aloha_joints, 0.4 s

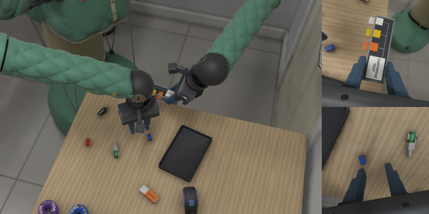R joints -45 140 42 116 115 -64 76, 690 -218 72, 0 0 -100, -35 -94 0, 35. L joints 100 26 -95 98 131 -82 99, 671 -77 101, -47 -28 -84, -51 86 0, 35. Torso joints 458. Camera 1247 -605 1168, -43 37 -82, 63 78 1
[1.742, 0.451, -1.650, 1.709, 2.283, -1.429, 1.731, 0.32, -0.788, 2.440, 0.734, 2.025, 2.005, -1.120, 1.334, 0.32, 0.458]

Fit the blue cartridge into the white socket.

[1.757, 0.502, -1.649, 1.626, 2.291, -1.491, 1.690, 0.23, -0.868, 2.462, 0.795, 2.014, 1.959, -1.114, 1.392, 0.32, 0.458]
